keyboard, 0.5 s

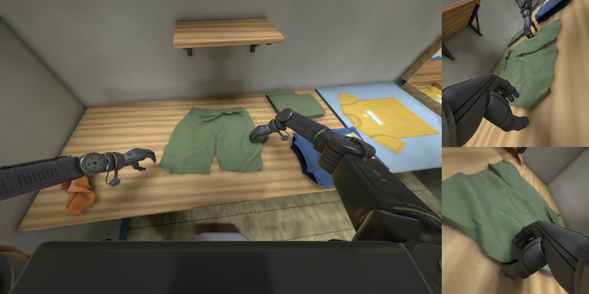R 198 628 471, 0 100 0, -98 0 18, 44, tips 13 11 105, 18 67 105, 4 68 105, -11 68 102, -23 70 92. L -309 560 299, 11 98 13, -66 17 -73, 39, tips 13 -14 104, 18 -64 105, 3 -65 106, -10 -65 102, -23 -66 92. Base. Head 0 55. Camera 642, 0 82 57, 100 0 0

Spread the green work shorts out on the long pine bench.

R> x12 thumb 0 7 0 index 0 -5 0 middle 0 -5 0 ring 0 -6 0 little 0 -3 0
